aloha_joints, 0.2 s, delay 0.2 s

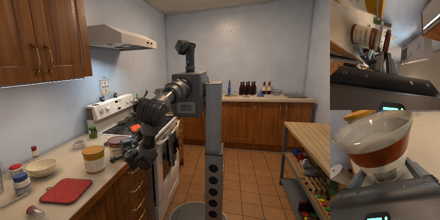R joints 51 -9 -104 74 11 -30 -119, 473 289 945, 47 80 -38, 87 -50 1, 106. L joints 38 88 -115 106 63 38 -21, 361 441 1072, 71 -71 1, 0 1 100, 8. Torso joints 865. Base. Camera -213 1351 1495, 31 -92 -22, -95 -31 -4
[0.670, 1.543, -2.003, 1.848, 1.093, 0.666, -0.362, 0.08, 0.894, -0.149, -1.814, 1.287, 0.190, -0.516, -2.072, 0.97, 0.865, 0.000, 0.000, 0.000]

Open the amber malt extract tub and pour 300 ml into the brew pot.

[0.829, 1.427, -2.021, 1.937, 0.910, 0.476, -0.487, 0.00, 0.889, -0.150, -1.818, 1.277, 0.200, -0.506, -2.076, 0.88, 0.867, 0.000, 0.000, 0.000]
